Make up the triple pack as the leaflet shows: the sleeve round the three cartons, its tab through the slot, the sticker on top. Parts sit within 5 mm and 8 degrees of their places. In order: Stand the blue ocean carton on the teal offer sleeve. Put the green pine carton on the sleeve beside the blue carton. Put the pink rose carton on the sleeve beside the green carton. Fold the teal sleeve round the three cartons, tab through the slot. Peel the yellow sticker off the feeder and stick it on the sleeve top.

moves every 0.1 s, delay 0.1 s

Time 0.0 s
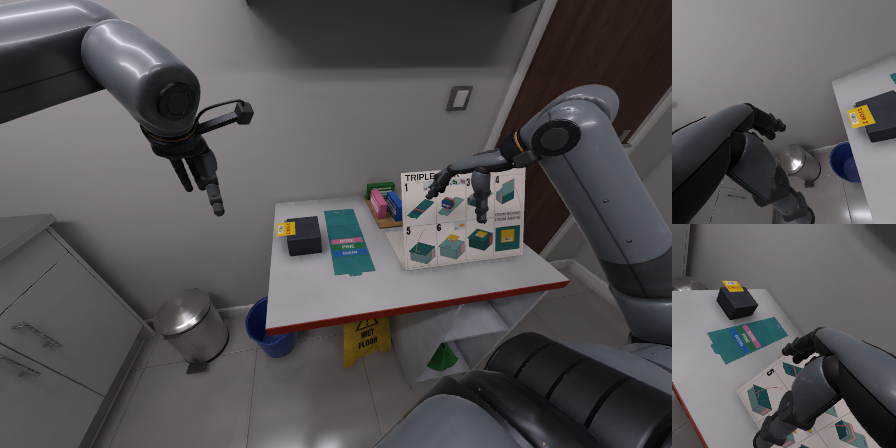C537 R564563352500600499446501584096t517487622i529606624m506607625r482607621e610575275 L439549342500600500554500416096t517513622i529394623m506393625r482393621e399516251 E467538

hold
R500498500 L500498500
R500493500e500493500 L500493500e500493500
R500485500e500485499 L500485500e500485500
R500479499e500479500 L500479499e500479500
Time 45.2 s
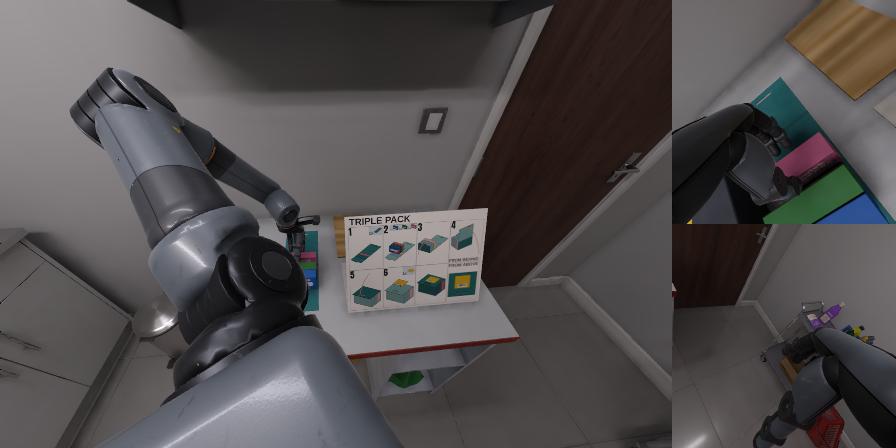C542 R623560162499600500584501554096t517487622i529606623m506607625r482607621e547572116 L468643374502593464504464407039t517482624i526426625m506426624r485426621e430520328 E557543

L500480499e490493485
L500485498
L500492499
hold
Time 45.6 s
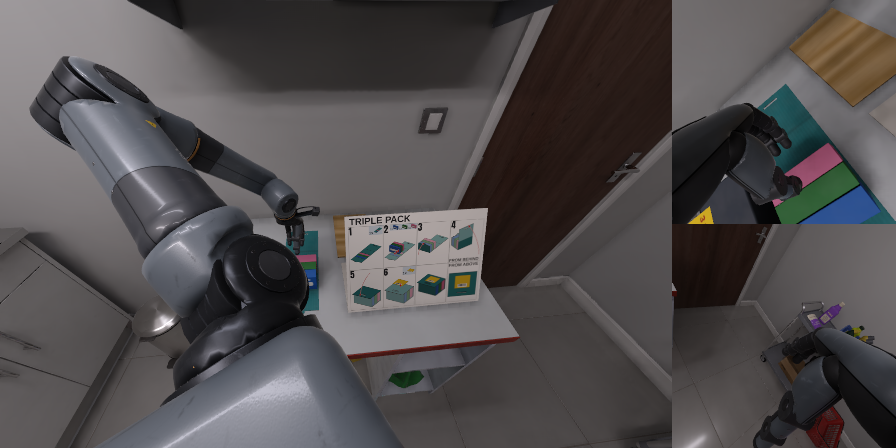C542 R623560162499600500584501554096t517487622i529606623m506607625r482607621e547572116 L468634374502593464504464407038t517481624i526426625m506426624r485426621e426517323 E557543

hold
hold
L500492504
L500484507
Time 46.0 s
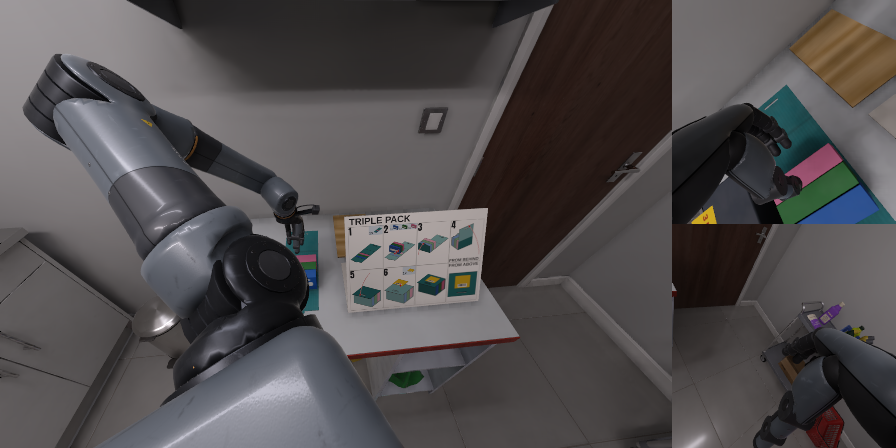C542 R623560162499600500584501554096t517487622i529606623m506607625r482607621e547572116 L468633374501593464504464407038t517481624i526426625m506426624r485426621e426516322 E557543

L500481508
L500483508
L500489506
hold
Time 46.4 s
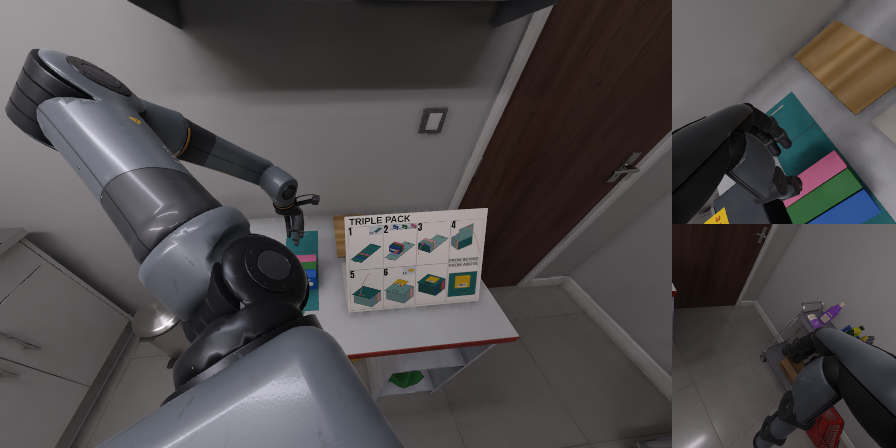C542 R623560162499600500584501554096t517487622i529606623m506607625r482607621e547572116 L468626377502593464504464407038t517481624i526426625m506426624r485426621e425515320 E557543

hold
hold
B500500501
B497500510
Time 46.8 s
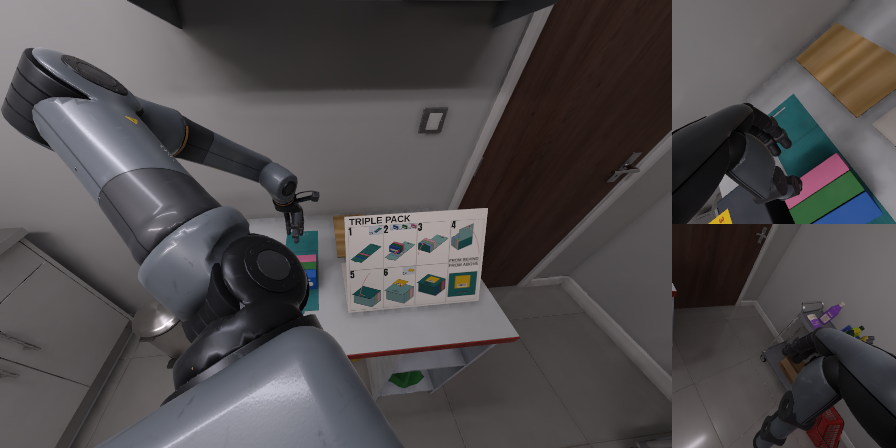C542 R623560162499600500584501554096t517487622i529606623m506607625r482607621e547572116 L468625378502593464504464407038t517481624i526426625m506426624r485426621e425515319 E557543

B493500526
R499499501 L498500499 B488500544
L496500499 B484499554
B482499560
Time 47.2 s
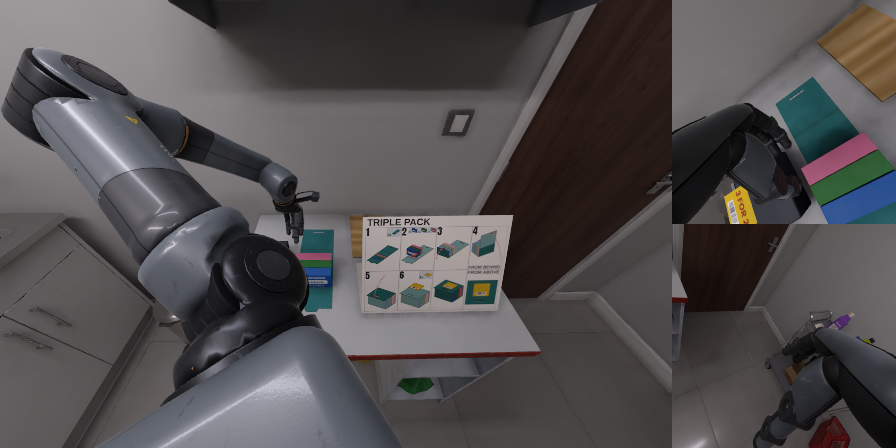C542 R623560162499600500584501554096t517487622i529606623m506607625r482607621e544572115 L467626377501593464504464407038t517481624i526426625m506426624r485426621e427515321 E557543

B482499559
R501501499 B483499554
B486500546
B490500534
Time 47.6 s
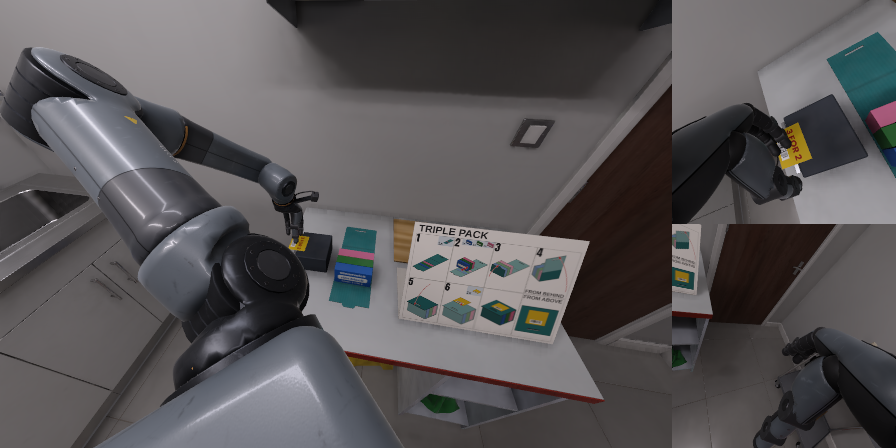C542 R623560162500600500584501554096t517487622i529606623m506607625r482607621e546572115 L467626377502593464504464407038t517481624i526426625m506426624r485426621e428515321 E557543

R501500500 L502500501500500500500 B495500518
L502500501
R501500500 L503500501
hold
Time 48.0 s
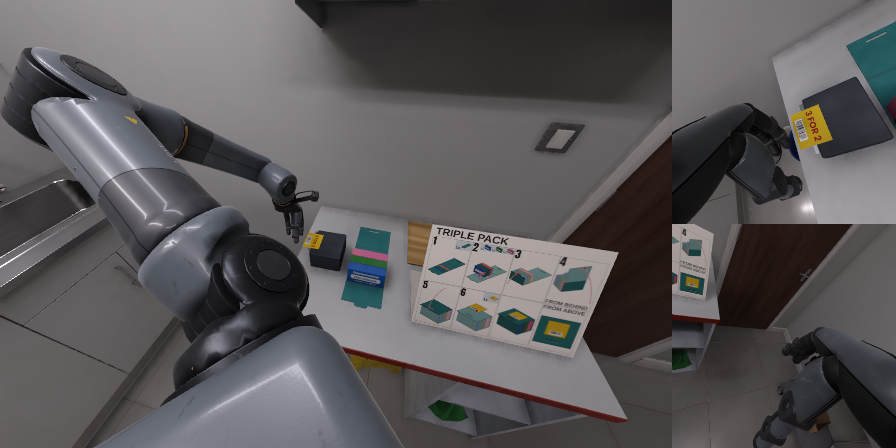C542 R623560162500600499584501554096t517487622i529606623m506607625r482607621e547572116 L468625378502593464504464407038t517481624i526426625m506426624r485426621e425515319 E557543

R500501499
R499500499
hold
hold
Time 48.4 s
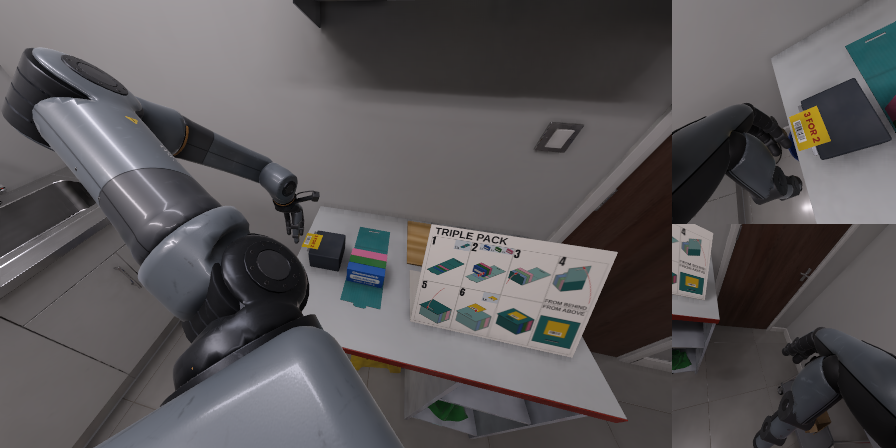C542 R623560162499600500584501554096t517487622i529606623m506607625r482607621e547573116 L468625378502593464504464407038t517481624i526426625m506426624r485426621e425515320 E557543

hold
hold
hold
Lt500501500i500498500m500501500
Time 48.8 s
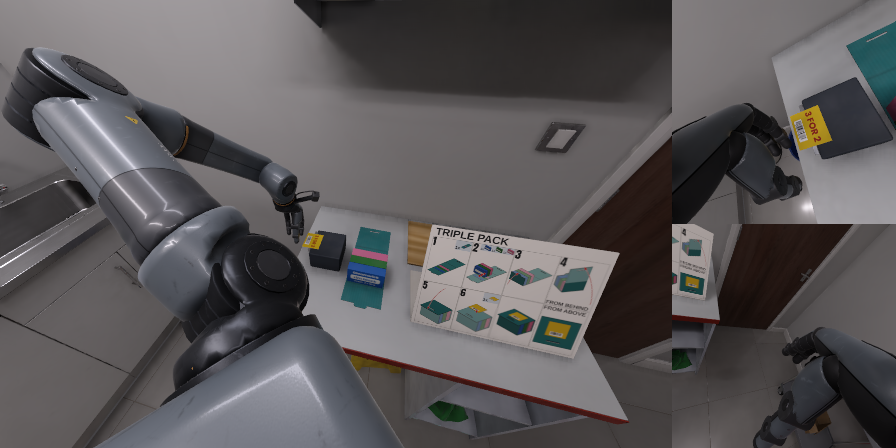C542 R623560162499600500584501554096t517487622i529606623m506607625r482607621e547572116 L468625378502593464504464407038t517481624i526426625m506426624r485426621e425515319 E557543

Lt500508501i501490501m500511494r501507497
Lt500520501i502479501m500524478r502522486
Lt500527499i502475499m500527460r502531466
Lt500523497i502480497m500517463r501524453
Lr500511464
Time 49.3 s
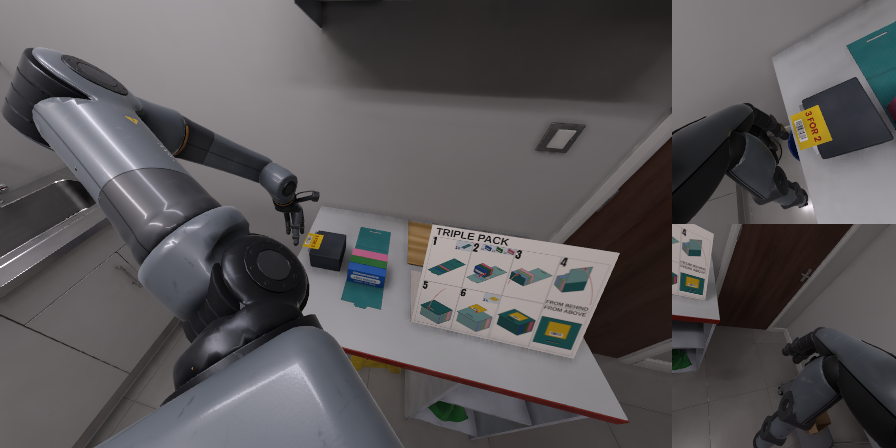C542 R623560162499600500584501554096t517487622i529606623m506607625r482607621e547572116 L468625378502593464504464407055t517500625i528405626m506451600r487449604e425515319 E557543

Lm500501490
Lm500500495r500500495
Lr500500498
Rm500498500
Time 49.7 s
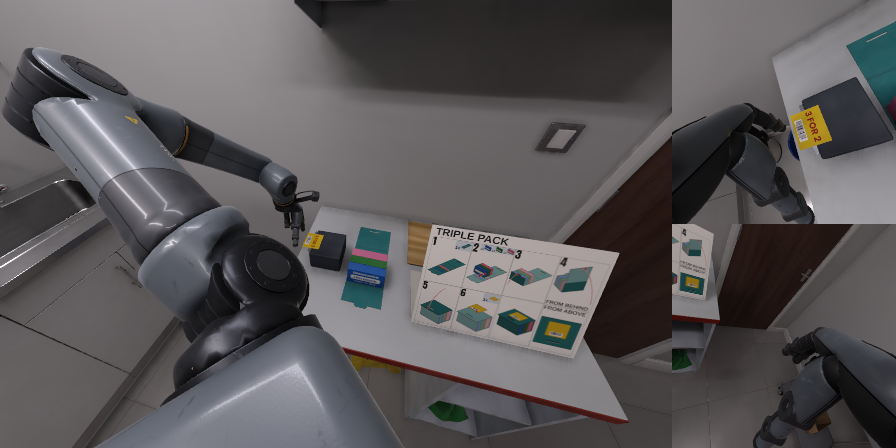C542 R623560162499600500584501554096t517487622i529606623m506607625r482607621e547572116 L468625378502593464504464407070t517512622i529395624m506456576r487460568e425515319 E557543

Rm500481499r501490501
Rm500456486r504458495
Ri500499500m500445464r505437468
Rm500460458r503450449
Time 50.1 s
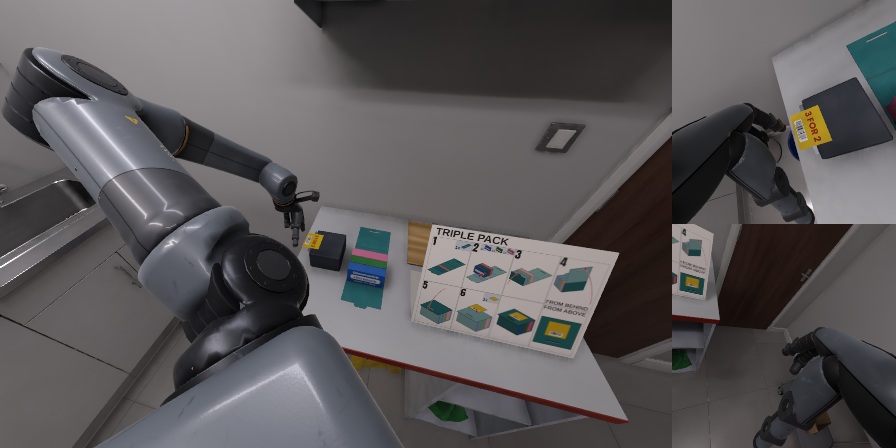C542 R623560162499600500584501554085t517487622i529606624m506572617r485576620e547572116 L468625378502593464504464407071t517513622i529395624m506456575r487460567e425515319 E557543

Rm500483470r501478455
hold
Rm500499494r500500492
Ri500499501m500500495 Li500501500
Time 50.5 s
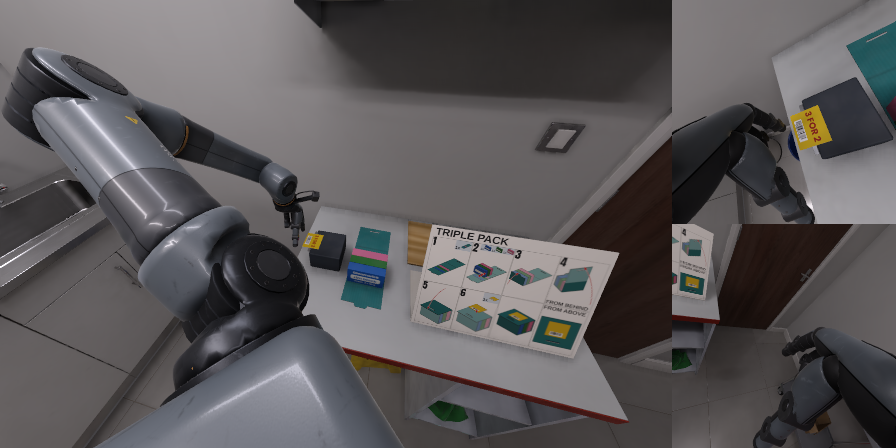C542 R623560162499600500584501554071t517487622i529605624m506544579r487540569e547572116 L468625378502593464504464407071t517513622i529395624m506456575r487460567e425515319 E557543

R499503504501499501500t500506502i499489502 L504502503501500500500t500494502i499506502
R498507511502498503500t500511502i498484500 L511504507502501500500t500489501i499511501
R497514522504495505500t500512501i499487498 L522509514504502500500t500488501i499515499
R496521534507493508500t500511499i499490492 L533514521506503500500t500489499
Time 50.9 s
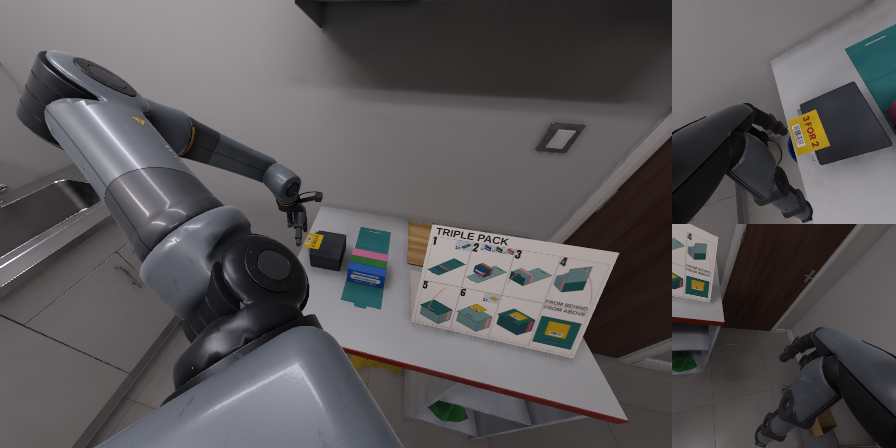C542 R623562165497600502583502556056t517495624i528591625m506544575r487540567e547573116 L471627380502594466503466406057t517504624i528404626m506456575r487460567e426516322 E557543

R494526542508491510500t500510494i499489486 L541516526507503500500t500490493i499509491
R493527545509491510500t500512487i499489487 L544516528507503500500t500487485i499511485
R493528545510491510500t500511485i499490492 L545513528508503500500t500489487i499509489
R493529544510490511500t500510490i499490498 L544510529508503500500t500498499i500501500m500500499r500499499
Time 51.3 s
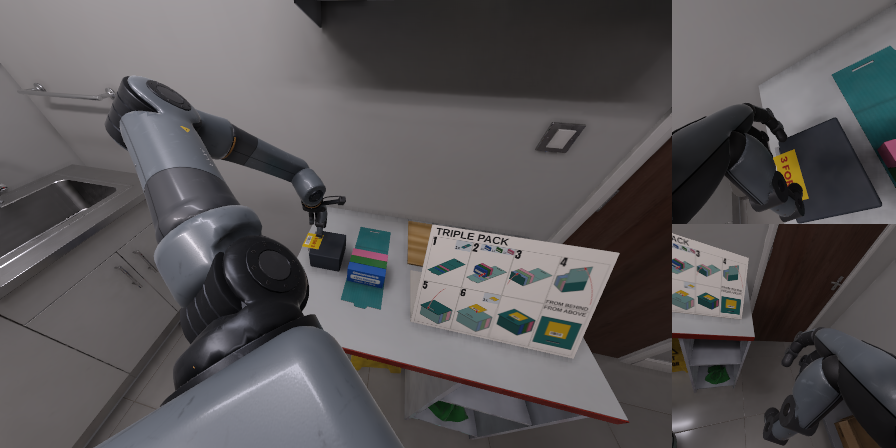C542 R619573183482597512574506567033t517511615i527576610m506544575r487540567e549575117 L488633391500597475499475403033t517488613i527421613m506456575r487460567e434523333 E557543

R493529544509490511500t500510496i499495500 L545508530507503500500t500500498i500501498
R494529544509491510500t500510499i499495500e513501505 L545508530507503500500t500501500i500500499
R494529546510491510500t500504500i500497500 L544511529506502500500t501497497i500503497m500500499r500500499
R493529546510491510500i500497500 L542516527505502500500t500499497i500501498m500500501r500500501e537523518
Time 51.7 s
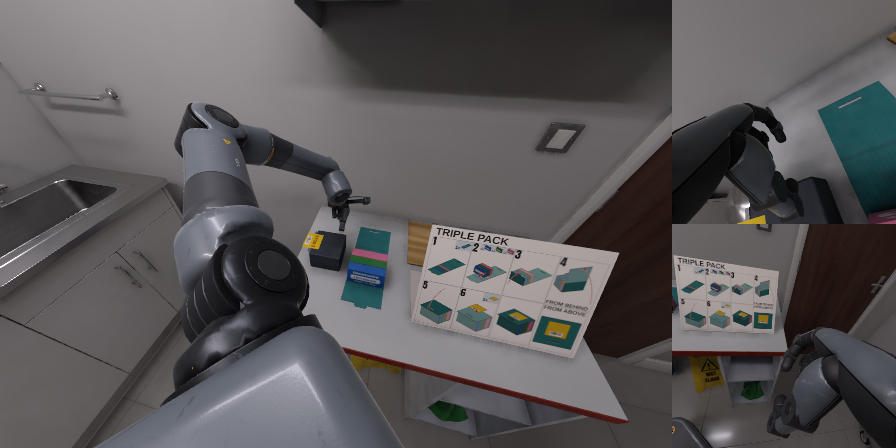C542 R615586203464591521562507578017t517523608i526568609m506544575r487540567e555576120 L508637404500599485495485401031t517486611i527422611m506456574r487459566e446534344 E557543

R493529545510491510500t500501500 L540521526505502500500t500500499i500500499m500500501e541524516
R493529545510491510500t500503500 L539524525505502500500t500498500i500502499m500500498r500500499e539529512
R493529545509491509500t500501499i500498499 L533524521504501500500t500499499i500500499m500500499r500501500e536530507
R490529545507492507500t501504498i500495498m500500498r500501498 L526521516503501500500m500500501
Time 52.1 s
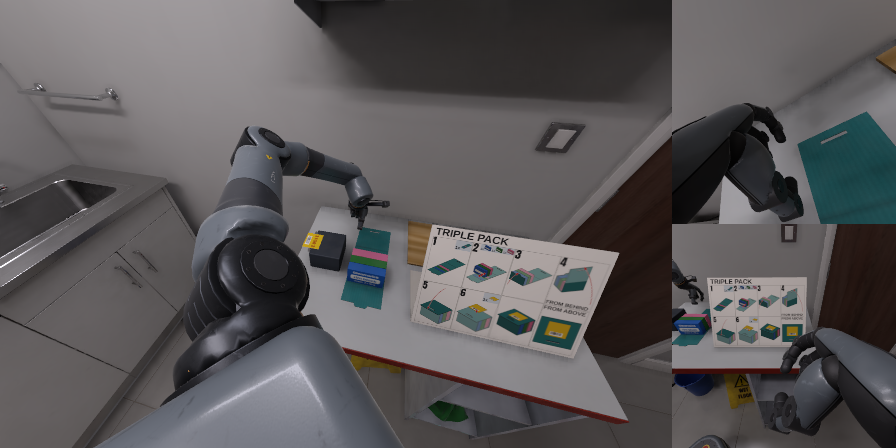C542 R611598223446580527549504587014t517525608i526566609m506544575r487540567e564579125 L525647415499600490492490401028t517485610i527424609m506456574r487459566e462545351 E557543

R484527545504494502500t500501500i500501500m500499500r500501500 L517513511i500499500r500500501
R478525543501497497500t500501500i500502501m500500501r500500501 L507505506m500500501
R473523542498499492500
R470522542496500490500 L498500500
